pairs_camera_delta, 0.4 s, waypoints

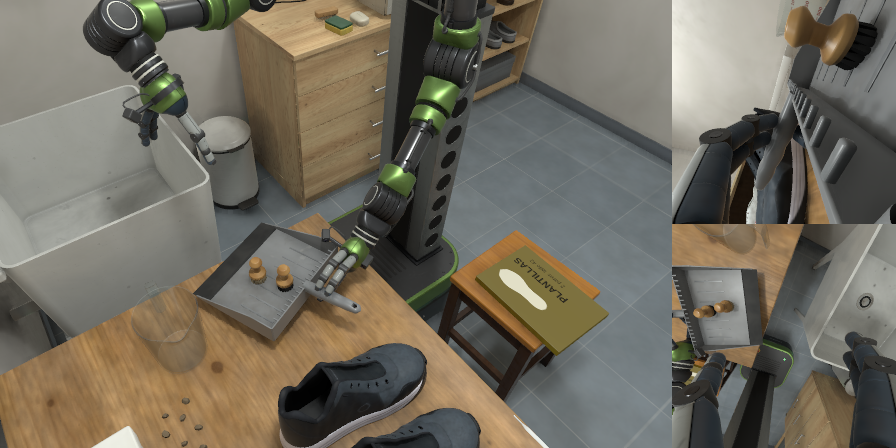R -306 -150 959, 0 68 73, -89 -33 31, 126, tips 0 -75 146, 12 74 147, -12 74 147. L -25 137 1008, -54 63 -56, -16 58 80, 17, tips 0 17 143, 12 -14 144, -12 -20 146. Camera 918, 0 -68 -73

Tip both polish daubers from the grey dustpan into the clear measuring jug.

R: position x=+0 y=+0 z=+0 rotation rx=-0.1 ry=+0.0 rz=+0.0 | L: position x=+1 y=-3 z=+0 rotation rx=+0.1 ry=-0.9 rz=+0.8 grip=-15 thumb thumb_x=+0 thumb_y=-23 thumb_z=-11 index index_x=+0 index_y=+15 index_z=-7 middle middle_x=+0 middle_y=+22 middle_z=-9
